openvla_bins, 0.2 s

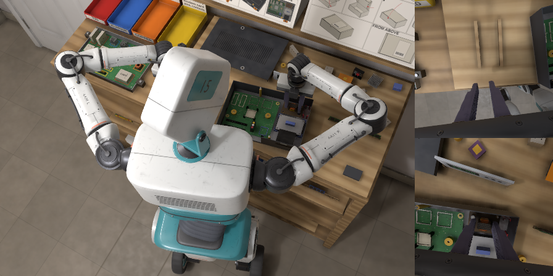R 328 -125 1592, 11 43 89, 94 26 -24, 39. L -115 -166 1597, 10 44 89, 90 33 -27, 26. Base. Camera 1448, -10 -44 -89

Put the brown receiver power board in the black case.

128 128 128 128 128 128 88 128 128 128 128 128 128 51 128 128 128
